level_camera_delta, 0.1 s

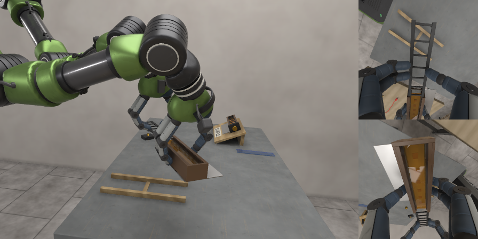R 18 216 512, -10 97 23, -91 0 -41, 38, tips 0 -26 145, 12 29 146, -12 29 146. L -48 210 651, 2 100 1, 91 -2 41, 26, tips 0 21 128, 12 -22 130, -12 -22 131. Base. Camera 408, 2 27 96, 100 -7 0

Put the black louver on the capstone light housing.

R500498500500500500485t500529487i500476493m500478494 L497500507500500500485t500493497i500506498m500506498 B500500500
